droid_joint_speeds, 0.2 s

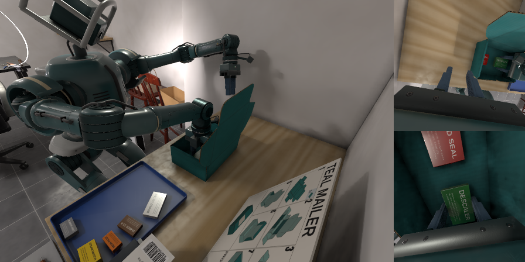R joints 99 16 -107 83 -80 77 -5, 497 -41 24, 1 0 -100, 93 -36 1, 54. L joints 99 47 -80 79 -78 90 14, 554 244 185, 16 -29 -94, -36 -91 22, 34. Torso joints 256. Base. Camera 632 -559 512, -23 79 -56, 96 29 1

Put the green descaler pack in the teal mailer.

[-0.03, -0.02, -0.01, -0.02, -0.02, -0.03, 0.00, 0.60, 0.00, 0.00, 0.00, 0.00, 0.00, 0.00, 0.00, 0.69, 0.000, 0.000, 0.000, 0.00]
